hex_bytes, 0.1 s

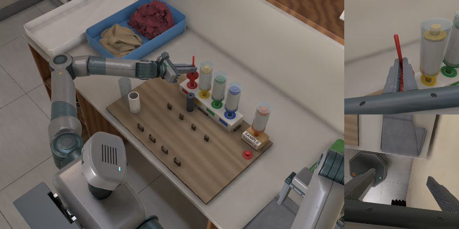R 341 983 404, 0 100 0, 68 0 -74, 128. L 90 1277 1229, 81 41 42, 46 0 -89, 7. Base. Camera 1461, 0 80 60, 100 0 0

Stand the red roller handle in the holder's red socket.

8008008008008008000007D47FD812800800800FFF800800800
